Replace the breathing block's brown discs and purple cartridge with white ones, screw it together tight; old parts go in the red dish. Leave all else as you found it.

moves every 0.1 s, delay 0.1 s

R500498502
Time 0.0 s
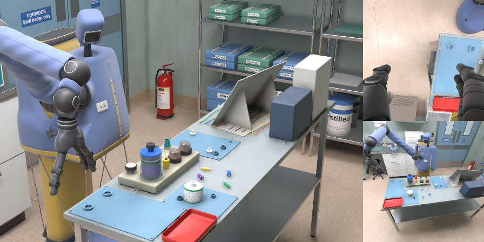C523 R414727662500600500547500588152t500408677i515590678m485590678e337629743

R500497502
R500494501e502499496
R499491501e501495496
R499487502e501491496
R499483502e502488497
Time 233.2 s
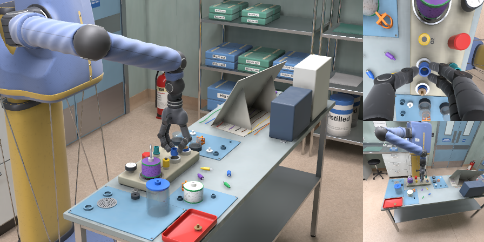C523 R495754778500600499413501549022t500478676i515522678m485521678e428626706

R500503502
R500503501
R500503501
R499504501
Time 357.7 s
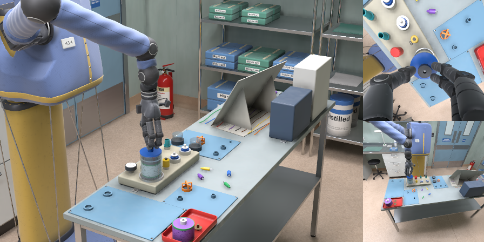C523 R472733744500600499547499412035t500470677i515528678m485528678e393593694

R500499501500497500500
hold
Rt500503500i500497500m500499501
R499499502500501500500t500506500i500494500m500496501
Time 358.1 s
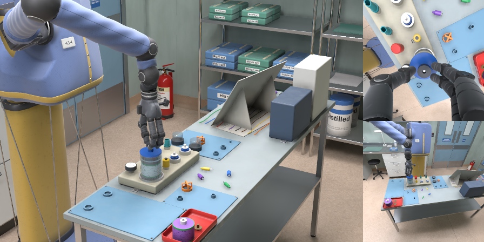C523 R472733744500600499552499415035t500470677i515528678m485528678e393592695

R499499502500502500500
R499498502500503500500t500506500i500494500m500495500
R500498502500504500500t500502500i500499500m500494500
R500499502500504500500t500500499i500499499m500494499
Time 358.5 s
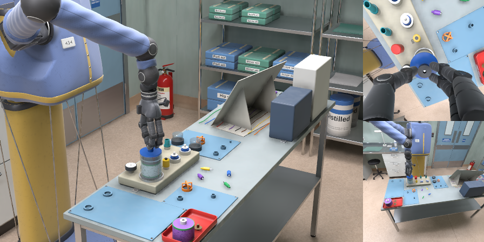C523 R472733744500600499549499413025t500476677i515523679m485524678e393592695

R500499501500503500500t500505498i500495498m500497499
R499499502500503500500t500516494i500487496m500490496
R499498502500504500500t500523491i500482494m500485494
R500498502500519500500e499504498
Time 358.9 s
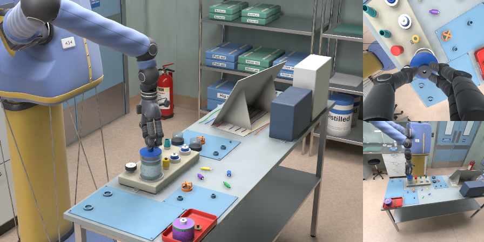C523 R472733744500600499545499411022t500477676i515522678m485522678e393593694

R501498501499537500500
R501498501499549500500
R501498501500551500500t500523490i500481493m500483493e497512494
R501498501500552500500t500527488i500478492m500480492
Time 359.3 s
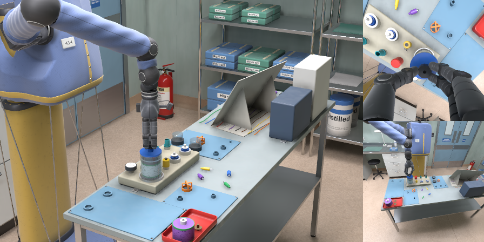C523 R473733744500600499493499400021t500478676i515521678m485522678e393595693

R500498500500552500500t500528487i500477491m500479492e497510495
R500498500500552500500
R500498500500551500500i500478491
R500498500499551500500e497511495
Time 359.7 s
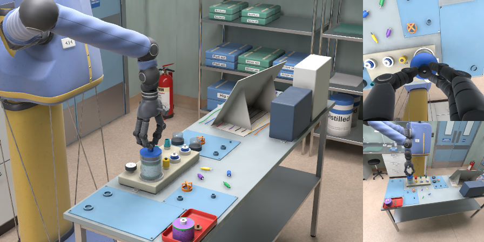C523 R473733744500600500428500431021t500478676i515521678m485521678e392599691

R500498500499552500500
R500498500500552500500e497509496
R499498500500552500500
R499498500500552500500
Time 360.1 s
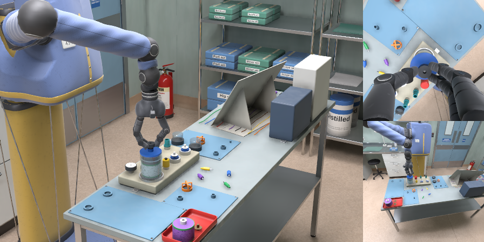C523 R473733744501600500400501498021t500478676i515521678m485521678e391603689

R499498500500551500500e497510496
R499498501500550500500
R498498501500549500500
R498498501500549500500e498510497
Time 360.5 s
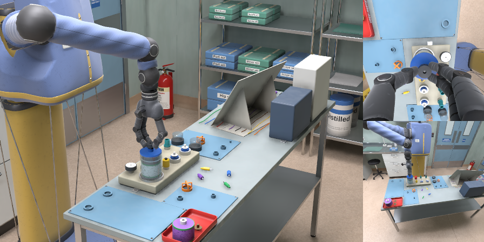C523 R473733743501600499424501565021t500478676i515521678m485521678e390607688

R498498501500549501500
R498498502500550501500e499507498
R498498502500550500500
R498498502500549500500
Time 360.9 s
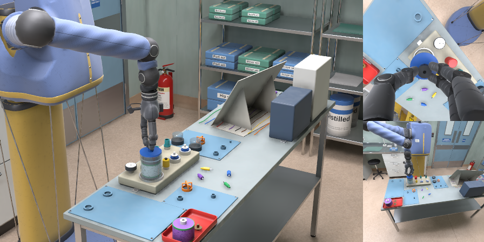C523 R473733743500600499485501599021t500478676i515521678m485521678e389610687

R498498502500549500500e499508498
R498498502500549500500
R499498503500549500500
R499498503500550500500e499508498
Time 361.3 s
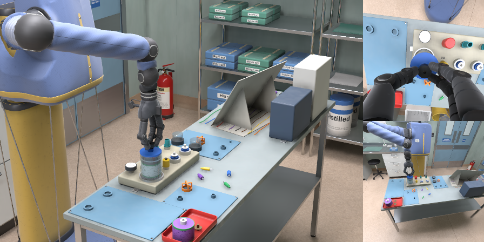C523 R472733743501600499553500585021t500478676i515521678m485521678e388613686

R499498503500550500500
R499498503500549500500
R500498503500549500500e499508498
R500498503500549500500
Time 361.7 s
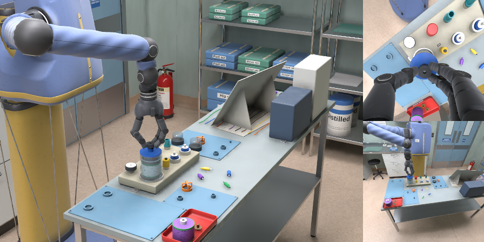C523 R472733744501600499595499530021t500478676i515521678m485521678e388616685

R500498503500549500500e498506498
R500498503500550500500
R501498503500544500500
R501498502500526500500
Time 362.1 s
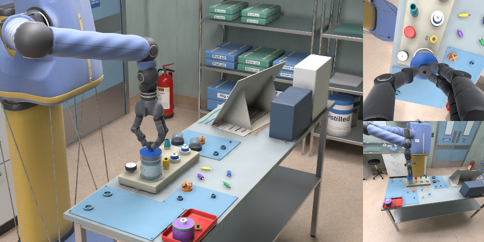C523 R472733744501600499592499460021t500478676i515521678m485521678e388619684

R500498502
hold
hold
R500498502500499500500t500519492i500485495m500486495e499493501
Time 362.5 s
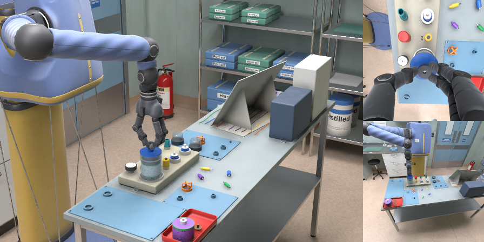C523 R472733744501600499585499448021t500478676i515521678m485521678e388620684

R500498502500497500500t500505499i500496499m500497499e500488502
R500498502500496500500t500499500i500501500m500501500e501488503
R500498502500496500500t500498500i500502500m500502500e500491502
R500498502500497500500t500497500i500503500m500503500e499495501
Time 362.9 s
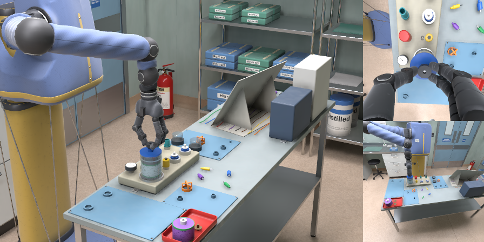C523 R472733744500600499587499451024t500476677i515523678m485523678e388616685

R500498501500494500500t500495500i500505500m500505500
R499499501500478500500t500495500m500505500
R499499501500461500500e499498500
R499499500500452500500t500499500
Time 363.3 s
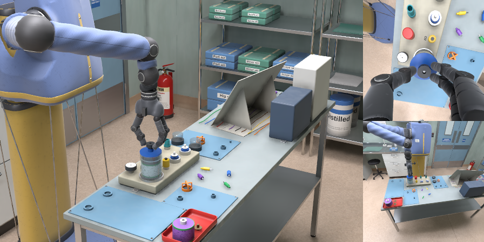C523 R472733744500600499596499471034t500471677i515527678m485528678e389614686

R499498500500451500500e500493502
R499499500500451500500
R500498501500451499500e499493502
R500498501500450500500
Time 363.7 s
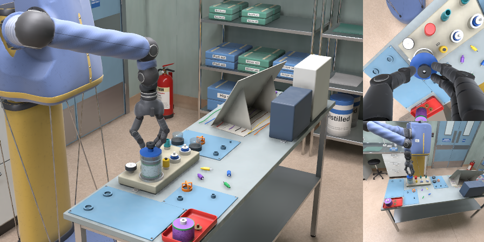C523 R472733744500600499592500540035t500470677i515528679m485529678e389611686

R500498501500450500500
R501498501500450500500e501494502
R501499501500451500500
R501498501499452500500
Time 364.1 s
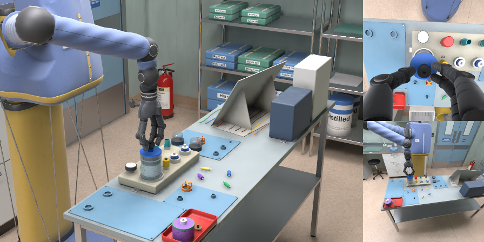C523 R472733743500600500543500590035t500470677i515528679m485529678e389608687

R500499501500453499500
R500499501500452499500
R500499501500451500500
R501498502499450500500
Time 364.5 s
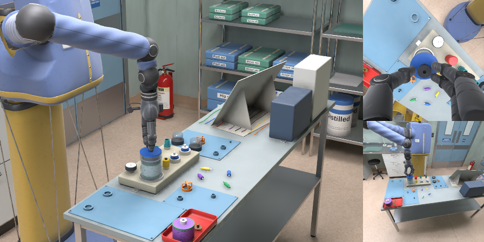C523 R473733743501600500475501597035t500470677i515528679m485529678e389606688

R501498502500450500500e502494503
R500498503500451500500
R500498502500451500500e502492503
R500499502500451500500
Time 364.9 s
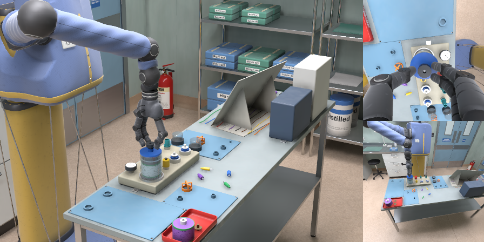C523 R473733744500600499418500557035t500470677i515528679m485529678e390603689

R500499502500450499500
R499499503500450499500e500493503
R499498503500451500500
R500497503499451500500
